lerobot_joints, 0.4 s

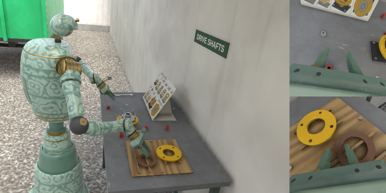R joints -13 51 -4 101 23 -68 -88, 393 -555 39, 49 -50 -71, -71 -71 1, 38. L joints 59 37 -92 118 33 -77 -84, 452 74 112, 65 -26 -71, -37 -93 0, 49. Torso joints 425. Base. Camera -274 -1474 890, 50 77 -40, 85 -51 10
{"right_j1.pos": -12.9, "right_j2.pos": 51.2, "right_j3.pos": -3.9, "right_j4.pos": 100.9, "right_j5.pos": 23.3, "right_j6.pos": -68.2, "right_j7.pos": -88.0, "right_grip.pos": 35, "left_j1.pos": 58.7, "left_j2.pos": 37.5, "left_j3.pos": -92.4, "left_j4.pos": 117.9, "left_j5.pos": 32.8, "left_j6.pos": -76.5, "left_j7.pos": -84.4, "left_grip.pos": 44, "t1.pos": 425.4, "forward.pos": 0.0, "left.pos": 0.0, "turn_left.pos": 0.0}

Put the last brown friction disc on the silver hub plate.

{"right_j1.pos": -11.9, "right_j2.pos": 50.5, "right_j3.pos": -4.7, "right_j4.pos": 99.1, "right_j5.pos": 22.1, "right_j6.pos": -66.7, "right_j7.pos": -87.9, "right_grip.pos": 0, "left_j1.pos": 58.7, "left_j2.pos": 37.5, "left_j3.pos": -92.4, "left_j4.pos": 117.9, "left_j5.pos": 32.8, "left_j6.pos": -76.5, "left_j7.pos": -84.4, "left_grip.pos": 44, "t1.pos": 425.4, "forward.pos": 0.0, "left.pos": 0.0, "turn_left.pos": 0.0}
